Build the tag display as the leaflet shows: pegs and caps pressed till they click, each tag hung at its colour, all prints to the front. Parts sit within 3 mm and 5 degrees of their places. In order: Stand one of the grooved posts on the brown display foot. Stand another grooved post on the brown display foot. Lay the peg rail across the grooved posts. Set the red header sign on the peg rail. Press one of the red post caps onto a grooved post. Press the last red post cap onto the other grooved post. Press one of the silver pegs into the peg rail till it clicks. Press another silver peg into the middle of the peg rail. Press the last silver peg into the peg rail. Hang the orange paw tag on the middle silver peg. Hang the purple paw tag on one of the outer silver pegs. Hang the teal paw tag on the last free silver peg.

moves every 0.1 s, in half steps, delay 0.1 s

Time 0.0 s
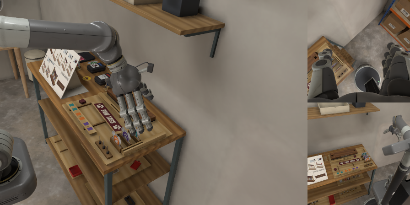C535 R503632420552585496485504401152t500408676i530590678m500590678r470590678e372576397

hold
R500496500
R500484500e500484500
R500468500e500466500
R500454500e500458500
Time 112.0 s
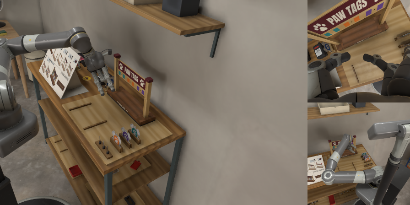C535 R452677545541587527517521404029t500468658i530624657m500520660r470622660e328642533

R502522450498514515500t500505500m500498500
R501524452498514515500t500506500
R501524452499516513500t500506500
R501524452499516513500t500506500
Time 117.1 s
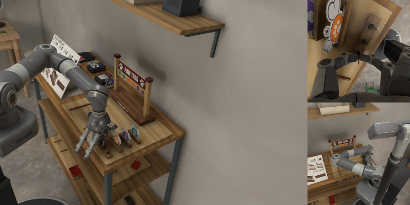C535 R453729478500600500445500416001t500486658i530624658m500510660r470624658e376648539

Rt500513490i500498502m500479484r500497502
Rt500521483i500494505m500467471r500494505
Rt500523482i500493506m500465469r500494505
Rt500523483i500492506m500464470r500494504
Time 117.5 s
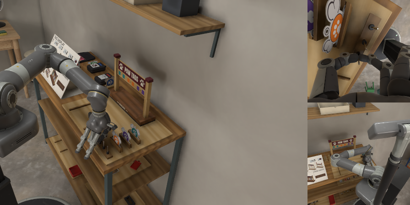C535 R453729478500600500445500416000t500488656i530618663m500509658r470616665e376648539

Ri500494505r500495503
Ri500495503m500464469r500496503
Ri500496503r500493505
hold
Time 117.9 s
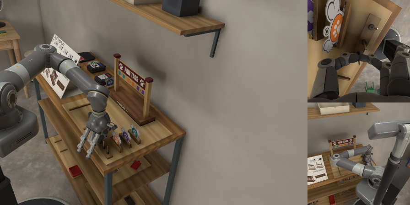C535 R453729477500600500445500416000t500489657i530608670m500509659r470610669e376648539

Rr500499501
hold
R500498500
R500494500
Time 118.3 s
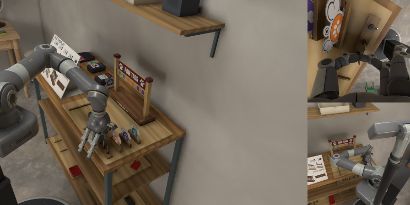C535 R453729477500600500445500416000t500489657i530608670m500509659r470606672e376648539

R500482500
R502466501
R502450504501506498500
R506436513506518494500
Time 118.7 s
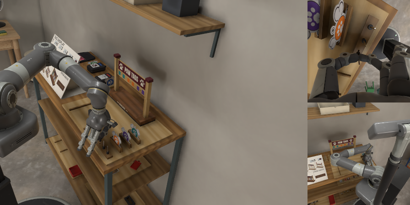C535 R453722478501600501444501417000t500489657i530608670m500509659r470606672e376643539

R511428525511532490500e481438496
R516428540514544488500e471438494
R521434555520554486500e460436492
R522440567525562485500e448436490
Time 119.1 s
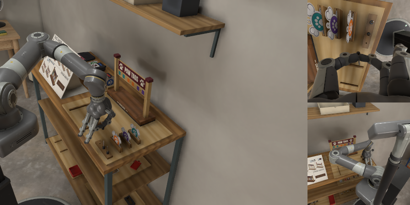C535 R457706487511599510421515440000t500489657i530608670m500509659r470606672e369629538

R522448576530566485500e440442487
R519456581533566487500e434452486
R518462583537564489500e432460485
R513468583540564492500e433466483
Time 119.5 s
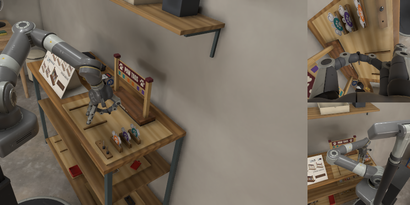C535 R462696505529593524406532491000t500489657i530608670m500509659r470606672e355618535

R510472583544562494500e434470481
R508476584547558496500e434476481
R506480583548556498500e441480478
R504482582551556500500e443480478
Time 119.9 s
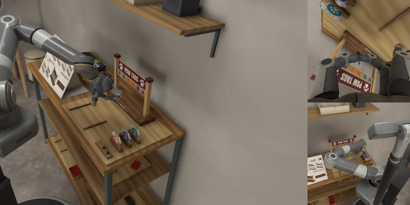C535 R464690523546581536415528544000t500489657i530608670m500509659r470606672e342613530

R501486580555552503500e447484480
R497490578556550504500
R497492578557546506500
R495494579560544508500e464498485
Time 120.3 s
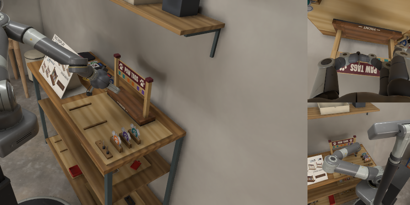C535 R464687541560565547439498580000t500489657i530608670m500509659r470606672e332609525

R492500575562540509500
R492502572563536508500
R491504569567534510500
R490506567567530513500e474546508
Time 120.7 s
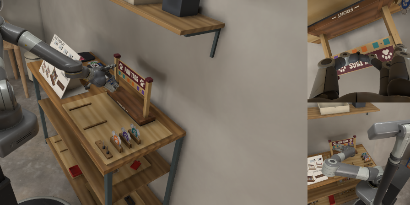C535 R463687557570545555466454582000t500489657i530608670m500509659r470606672e325612524

R488508565569526514500e475558511
R488512563569522514500e477566512
R489516557571518515500e485570514
R491516553571514515500e489574514
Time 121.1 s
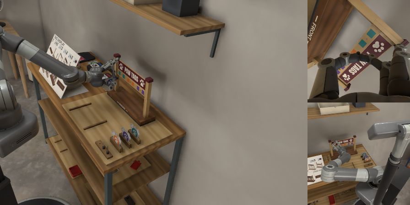C535 R460688571577523560487414550000t500489657i530608670m500509659r470606672e321625527

R495516546566510514500e490572513
R498516538560508513500e500566512
R502512527548504510500e505554510
R504508516532502505500e505536508
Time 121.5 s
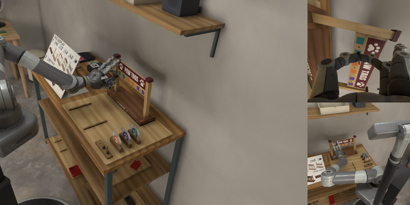C535 R460691580579504561499400508000t500489657i530608670m500509659r470606672e320638529

R503506507517500503500e504518505
hold
R500500500
hold
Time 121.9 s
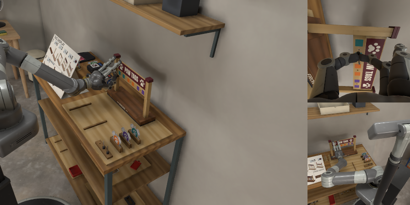C535 R460692581579501561500400500000t500489657i530608670m500509659r470606672e321640530

R500500500500500500500
R502498501499500502500
R505498503496500507500t500523483m500464467
R509496505491502511500
R511494509487502518500
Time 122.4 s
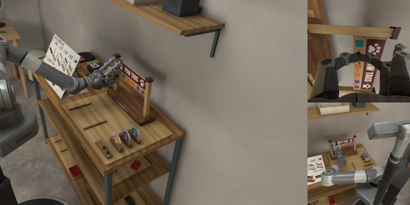C535 R461691582579506560505400504000t500489657i530608670m500509659r470606672e323635530

R513494510486500520500
R514494511488500516500
R514496511492500509500
R512498512
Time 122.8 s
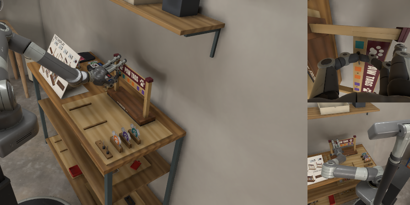C535 R464691584578520559516402512000t500489657i530608670m500509659r470606672e330621530

R511498509499500502500
R510498506
R507496504
R503494502
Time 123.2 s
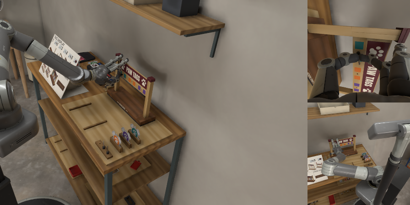C535 R466690586578521559516402512000t500489657i530608670m500509659r470606672e332620530

R503498502499500502500
R505498503497500505500
R503500502496500507500
R503502502497500505500
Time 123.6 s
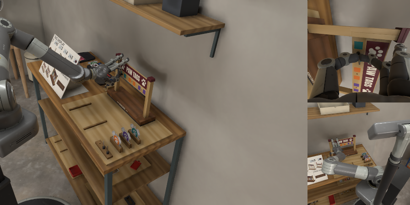C535 R466690586577524559520403514000t500489657i530608670m500509659r470606672e334616529

R503504502496500502500
hold
R503504502499500502500
hold
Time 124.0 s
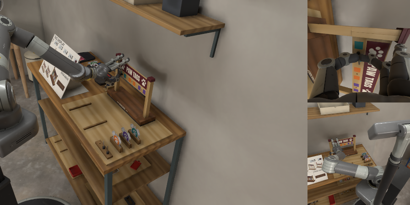C535 R466690586577526558521403516000t500489657i530608670m500509659r470606672e334614529

hold
Rt500522484i500498501m500463467r500499501
Ri500500499r500502498
Ri500489506r500489506
Ri500474512r500474512
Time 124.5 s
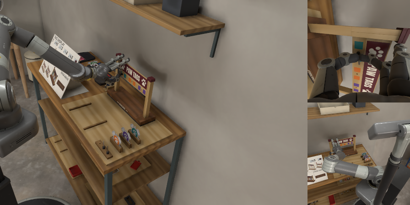C535 R466690586577526558521404516000t500489657i530606671m500509659r470605672e335614529

Ri500474511r500474511
Ri500473509r500473509
Ri500473508r500473509
Ri500473508r500473508
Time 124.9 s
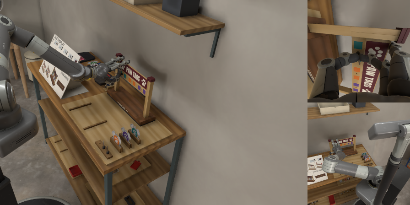C535 R466689586577526558521403516000t500488657i530590679m500508659r470591679e334614529

Ri500473508m500465467r500472508
Rt500524483i500473507m500466468r500474507
Rm500466468
hold
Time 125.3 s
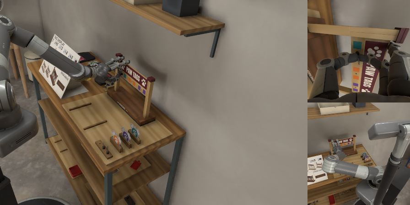C535 R466689586577526558520403515000t500487658i530588680m500507659r470588680e334614529

Rr500476507
R505516503500500500500
R505518503502500497500
R506520506505500496500
R508522507506500494500
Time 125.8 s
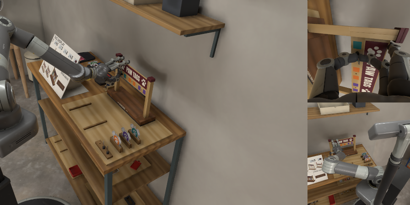C535 R466689586577523559518403514000t500487657i530588680m500507659r470589680e334617530

R509524508505500491500
R509524508505500491500
R511524509505500491500
R513526510504500493500
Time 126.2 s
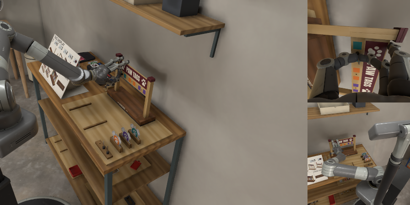C535 R466690586579516560513401510000t500487657i530589680m500507659r470589680e331624531

R513524510503500495500
R514524511502500497500
hold
hold
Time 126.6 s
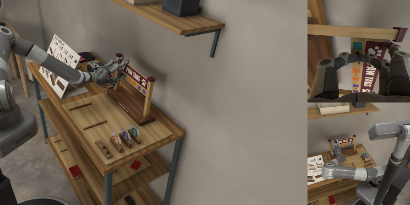C535 R467690586579512560509401507000t500487657i530589679m500507659r470590680e331629532

hold
hold
R509520508t500508496i500532480m500486493r500531480
R508518507500500500500t500517489i500526485m500473481r500526485
R506512506502500497500t500524482i500516491m500463468r500515491
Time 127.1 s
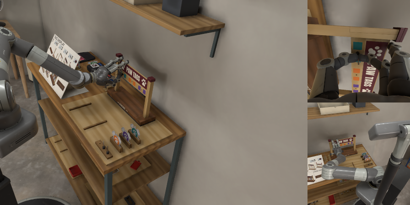C535 R467691586579512560509401507000t500487657i530601673m500508659r470602673e330630532

R502504501504500493500i500494503r500497502
R500504500508500491500t500523483i500492505r500494504e483552501
R497504498510500487500i500492505m500462467r500493504
R493504496510500487500i500492504
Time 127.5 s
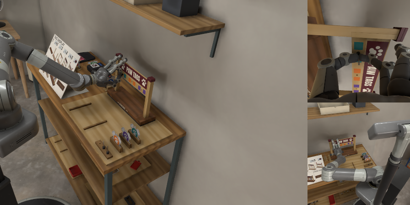C535 R467691586580504560503400502000t500488657i530605671m500508660r470607670e327639532

R491502495508500491500i500492504r500495503
R493502496504500493500i500494503r500495503
R496502495503500495500
hold
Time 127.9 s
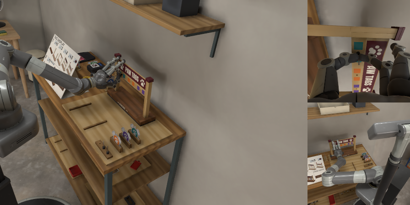C535 R465691585580496560497400498000t500488657i530596675m500508660r470600674e325646532

hold
hold
Rt500512492m500478485
Rt500499500m500499500
Rt500498500m500501500
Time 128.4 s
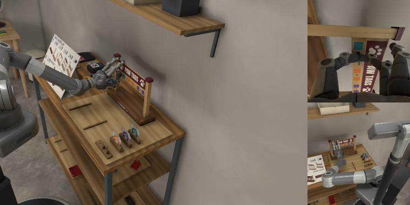C535 R465691585580495560496400497000t500488657i530596676m500508660r470599675e324647532

Rt500497500m500502500
Rt500497499m500503499
Rt500492500i500508496m500509499r500507496
Ri500517491m500510500r500515491
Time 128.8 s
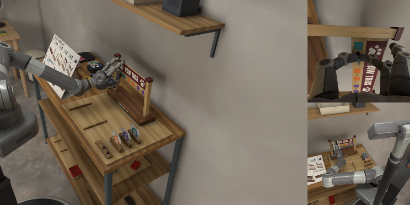C535 R465691585580495560496400497004t500484657i530596676m500511660r470599675e324647532

Rt500496501i500517490m500506500r500519487
Ri500516489r500516488
Ri500513490r500510492
R498500499i500510492r500507494
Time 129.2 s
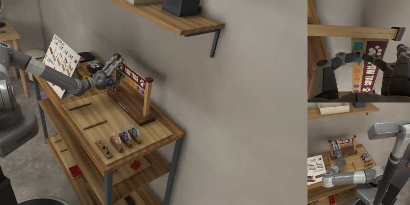C535 R465691585580495560496400497017t500479657i530616664m500519660r470619662e324647532

R497500498i500506495
R491500492
R482500487r500502499
R475500483i500501499
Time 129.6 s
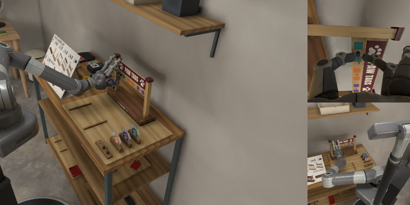C535 R464691584580495560496400497017t500479658i530624658m500519660r470624658e322646531

R473500479
R476500481
R483500485r500502498
R489500491r500502498
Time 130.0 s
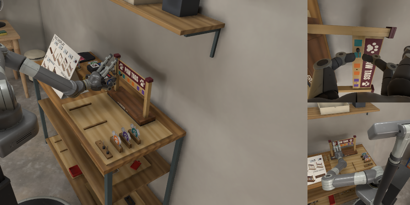C535 R458691580580495560496400497017t500479658i530624657m500519660r470623659e317646528

hold
hold
Rr500503497
hold
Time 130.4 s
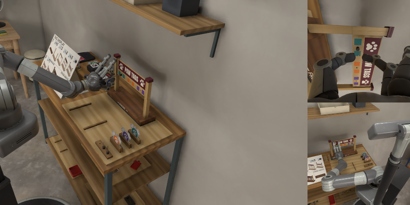C535 R457691579580495560496400497017t500479658i530624657m500519660r470623659e317646528

R499500497498500503500t500501500m500498500r500502498
R497500493493500508500t500504498i500496504m500494497r500499500
R498500485489500514500t500502499i500500501m500498499r500502498
R496500472484500523500t500500501i500501499m500501501r500505496
R496500465478500529500t500499501r500505496e528378489
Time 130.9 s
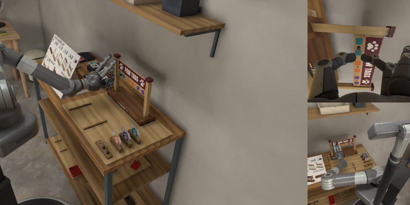C535 R457692577580505560504400503011t500481657i530623658m500516658r470620661e319632527

R495500457476500532500r500504496e533374480
R497502454476500532500i500503497e549364473
R499504451478502533500r500502498e568358464
R499504451481504535500i500504496r500504496e577362453
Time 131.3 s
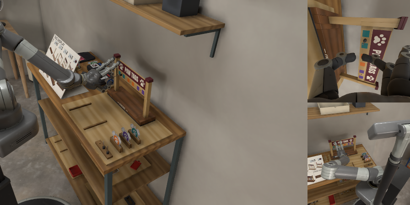C535 R456693567575533557527406520014t500480658i530622660m500518660r470622660e329604522

R501504449483504536500e586370442
R502506447486506538500e594378433
R503506445488510539500e600388423
R502506447488512539500e602400417
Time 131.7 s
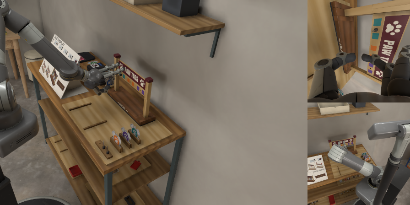C535 R455695556565559548552419528014t500480658i530622659m500518660r470622659e348578508

R502504454491512534500
R503504460494514529500
R501506463495514527500
R501504468497512524500
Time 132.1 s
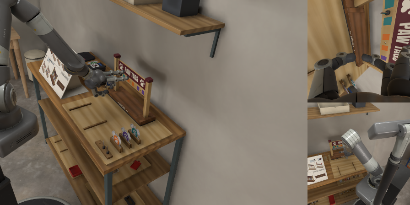C535 R455697545553575539572436526014t500480658i530622660m500518660r470622659e365565493

R504500474498510520500
R501502479498510515500
R500504481498510515500
R500504481498508515500
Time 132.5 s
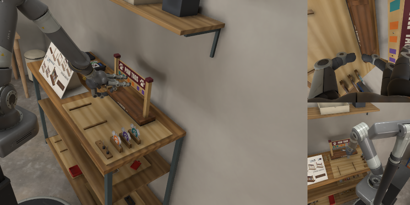C535 R456697540545583533582447520014t500480658i530622660m500518660r470622659e377561483

R503502479497510512500
R502504478497510512500
R499506478498510515500
R501504475498512515500
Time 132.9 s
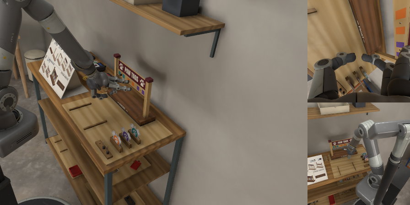C535 R456698535539587529588455515014t500480658i530622660m500518660r470622659e386559474

R503504464496518519500
R501508456494526525500e532500470
R504512447494534529500
R506516429493544535500
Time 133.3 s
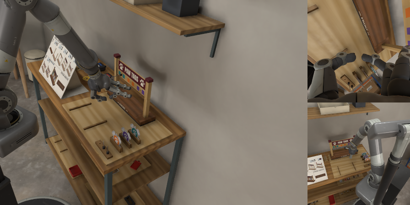C535 R456699526529594520595470500014t500480658i530622660m500518660r470622659e392559467

R507518415489554538500
R505520407490562536500
R506522405490566529500
R507524404492568521500
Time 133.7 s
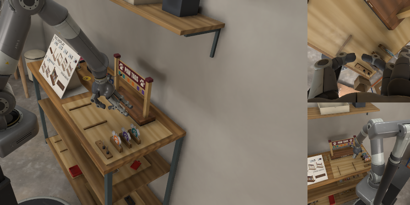C535 R457704507509599506592495460014t500480658i530622660m500518660r470622659e399561465

R507524404493572515500
R505524407496574507500
R504526412498574503500
R503528418499574502500
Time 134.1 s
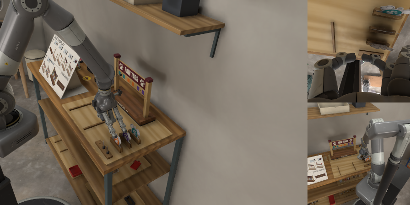C535 R458709487500600501557500418014t500480658i530622660m500518660r470622659e402562463

R504528428498570499500
R504526444498562499500
R500522461498552499500
R501516475498536499500
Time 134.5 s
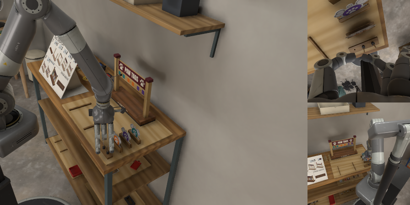C535 R458715472500600501509501400014t500480658i530622660m500518660r470622659e406563463

R501510487500522500500
R499504495500510500500
hold
hold
